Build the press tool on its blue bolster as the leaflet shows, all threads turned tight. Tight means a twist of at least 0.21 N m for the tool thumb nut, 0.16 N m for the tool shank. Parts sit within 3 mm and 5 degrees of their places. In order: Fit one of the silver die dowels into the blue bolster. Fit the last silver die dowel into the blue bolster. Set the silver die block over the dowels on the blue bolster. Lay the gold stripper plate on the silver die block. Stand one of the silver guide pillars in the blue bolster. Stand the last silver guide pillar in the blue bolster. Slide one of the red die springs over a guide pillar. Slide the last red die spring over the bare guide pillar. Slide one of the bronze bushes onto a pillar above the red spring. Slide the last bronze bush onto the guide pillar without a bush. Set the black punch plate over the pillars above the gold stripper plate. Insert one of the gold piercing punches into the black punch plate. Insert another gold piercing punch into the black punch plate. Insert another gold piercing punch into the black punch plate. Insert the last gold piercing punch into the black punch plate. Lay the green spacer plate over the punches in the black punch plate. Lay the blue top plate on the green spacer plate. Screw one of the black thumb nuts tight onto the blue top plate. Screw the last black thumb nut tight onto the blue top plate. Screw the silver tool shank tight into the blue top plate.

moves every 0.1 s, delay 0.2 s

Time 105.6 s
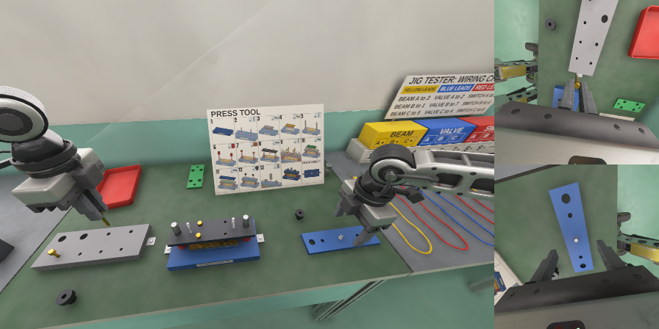C538 R562601311500600500513500401074e619530269 L429574306499600500488500599011e375515258

L564496510e539484545
L564495510
L563495510
L562501510
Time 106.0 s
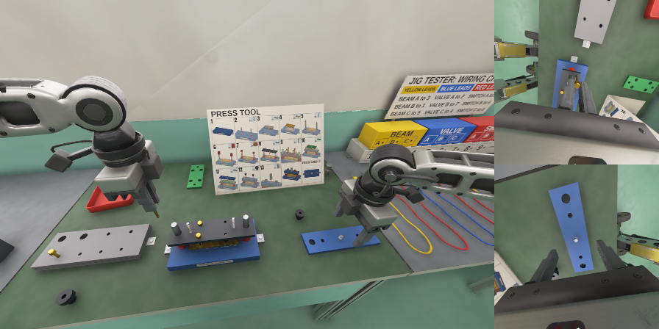C538 R562601311500600500513500401074e619530269 L456571310499600500488500599011e392508277

L558510509e549500531
L544522507e539506523
L527530505e526513516
L512526503e513512509
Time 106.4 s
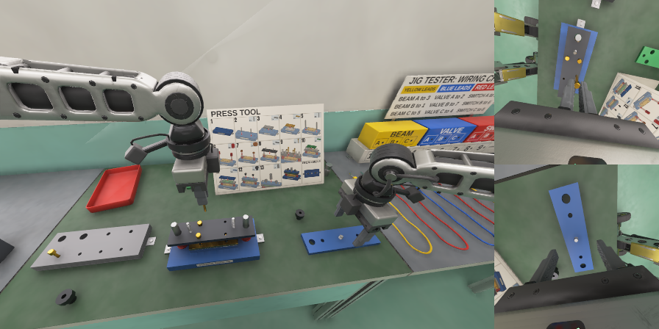C538 R562601311500600500513500401074e619530269 L477574313499600500488500599011e412508291

L504516502
L501507501
hold
hold
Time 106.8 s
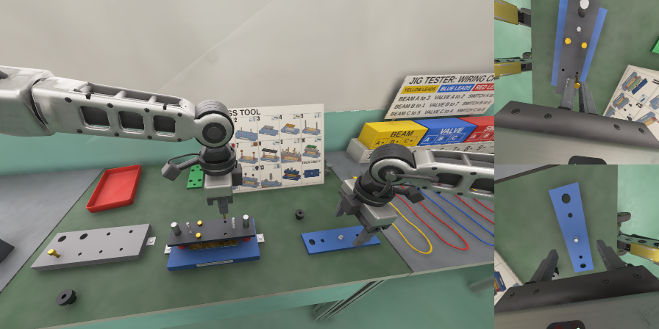C538 R562601311500600500513500401074e619530269 L483583314500600500488500599011e415512293

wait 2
L499505500
L498509500
L499512500
L500513500
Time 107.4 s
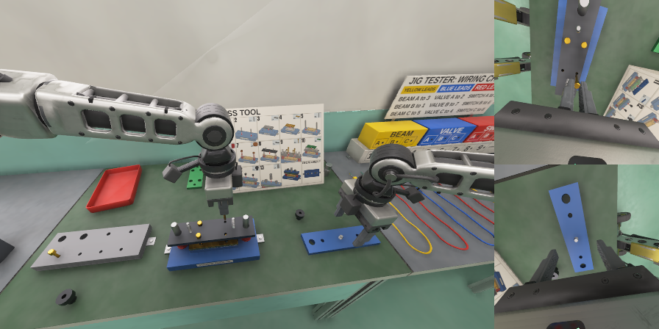C538 R562601311500600500513500401074e619530269 L482585314500600500488500599011e415513294

L500519500
L500523501
L500519500
L500511500
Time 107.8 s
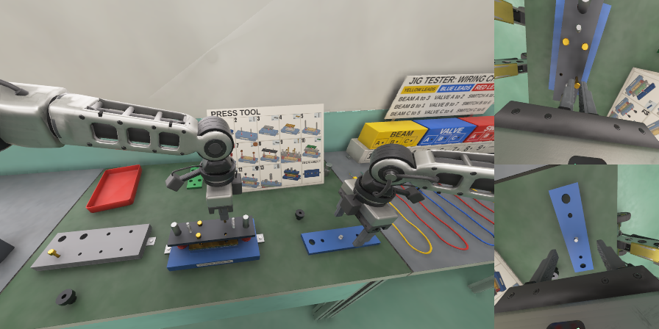C538 R563601311500600500513500401074e619530269 L482593314500600500488500599011e416517295

L499505500
hold
hold
L499501500500500500520
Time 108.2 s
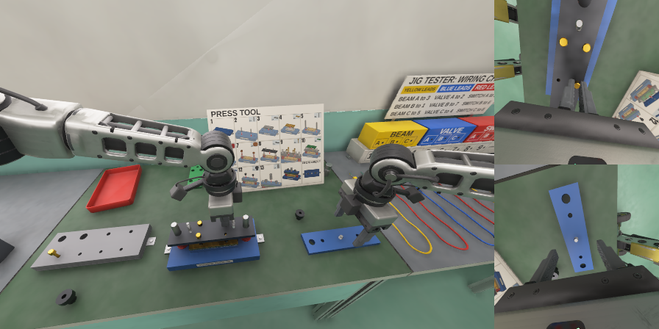C538 R562601311500600500513500401074e619530269 L482596314500600500488500599011e416519295

hold
hold
hold
L501492500
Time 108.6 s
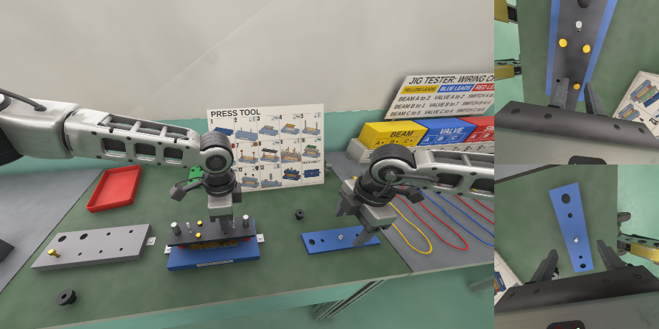C538 R563601311500600500513500401074e619530269 L482596314500600500488500599031e416519295

L501478500
L497466500e495480494
L490462498e489477490
L477471496
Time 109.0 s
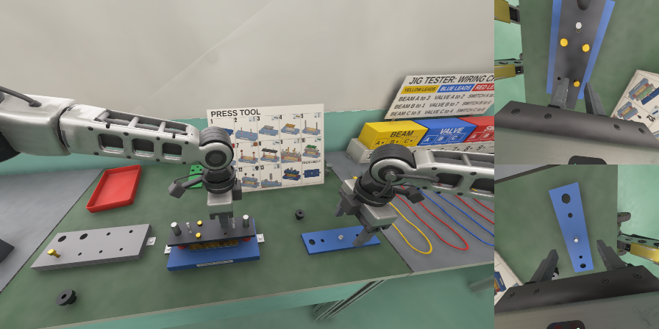C538 R562601311500600500513500401074e619530269 L482590314500600500488500599031e415514294

L460489494
L446502492
L439508491e450506467
L437509490e451508461
